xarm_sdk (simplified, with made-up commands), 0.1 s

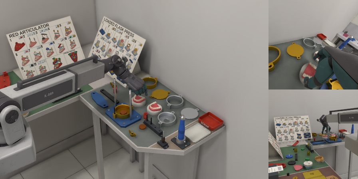R 773 104 908, 23 12 -97, 48 -88 0, 42, tips 15 6 122, 15 89 122, 6 36 87, -9 32 78, -19 32 70. Base. Camera -122 -1188 2029, 45 68 -57, 83 -56 -1
arm.set_servo_cartesian([772.6, 104.3, 908.3, 179.9, -15.2, 28.7])
arm.set_gripper_position(381)
arm.move_thumb(15.0, 5.9, 121.8)
arm.move_index(15.2, 88.9, 121.9)
arm.move_middle(6.2, 36.4, 86.8)
arm.move_ring(-8.8, 31.5, 78.5)
arm.move_little(-18.5, 32.4, 70.2)
base.move(0.0, 0.0, 0.0)

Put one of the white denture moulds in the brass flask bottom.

arm.set_servo_cartesian([772.4, 103.8, 900.4, 179.8, -15.2, 27.7])
arm.set_gripper_position(378)
arm.move_thumb(14.9, 6.0, 121.8)
arm.move_index(15.2, 88.9, 121.8)
arm.move_middle(6.2, 36.6, 86.9)
arm.move_ring(-8.8, 31.2, 77.8)
arm.move_little(-18.2, 32.6, 70.4)
base.move(-0.2, 0.0, 0.0)
